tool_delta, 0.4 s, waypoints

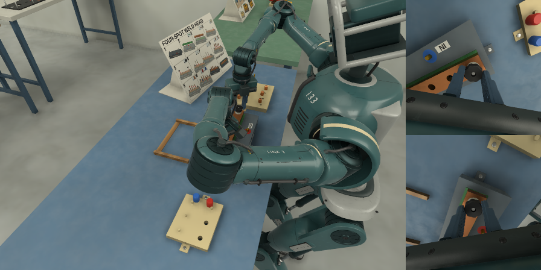R 138 635 860, 0 100 0, 97 0 26, 31. L 48 635 616, 0 100 0, -87 0 -49, 31. Base. Camera 736, 0 68 74, 100 1 0

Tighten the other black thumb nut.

R499499499500500598469 L500501499500500606469 B500500500
